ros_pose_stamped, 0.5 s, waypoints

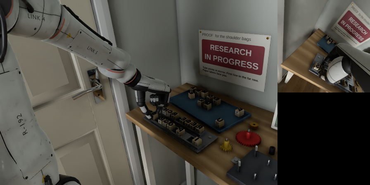R 564 -38 37, -1 0 -100, 83 -56 -1, 6, tips 21 47 175, 22 86 177, 9 64 89, -14 61 80, -31 60 72. Camera -93 -308 494, 80 39 -45, 36 -92 -15
pose: {position: {x: 0.5644, y: -0.0379, z: 0.0371}, orientation: {x: -0.883, y: -0.469, z: 0.004, w: 0.003}}
gripper: {position: 0.0063}
thumb: {thumb_x: 0.0210, thumb_y: 0.0472, thumb_z: 0.1755}
index: {index_x: 0.0222, index_y: 0.0856, index_z: 0.1769}
middle: {middle_x: 0.0089, middle_y: 0.0641, middle_z: 0.0889}
ring: {ring_x: -0.0140, ring_y: 0.0609, ring_z: 0.0796}
little: {little_x: -0.0312, little_y: 0.0596, little_z: 0.0723}

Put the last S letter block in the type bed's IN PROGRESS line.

pose: {position: {x: 0.5650, y: -0.0375, z: 0.0345}, orientation: {x: -0.883, y: -0.469, z: 0.004, w: 0.003}}
gripper: {position: 0.0000}
thumb: {thumb_x: 0.0223, thumb_y: 0.0550, thumb_z: 0.1729}
index: {index_x: 0.0232, index_y: 0.0770, index_z: 0.1743}
middle: {middle_x: 0.0087, middle_y: 0.0642, middle_z: 0.0889}
ring: {ring_x: -0.0142, ring_y: 0.0613, ring_z: 0.0793}
little: {little_x: -0.0306, little_y: 0.0595, little_z: 0.0722}
